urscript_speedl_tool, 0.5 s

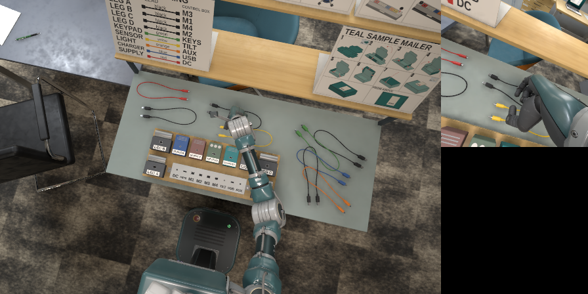R 23 1180 310, -30 95 -12, 32 22 92, 12, tips 18 28 106, 18 65 108, 6 44 75, -10 40 66, -21 39 60. Base. Camera 2155, -1 99 16, 100 1 0

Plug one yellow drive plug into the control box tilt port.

speedl(in_tool([-0.030, 0.027, 0.116, 0.00, 0.00, 0.00]), a=5)
rq_move(225)
set_thumb([0.000, 0.000, 0.000])
set_index([0.000, 0.000, 0.000])
set_middle([0.000, 0.000, 0.000])
set_ring([0.000, 0.000, 0.000])
set_little([0.000, 0.000, 0.000])
set_base([0.000, 0.000, 0.000])
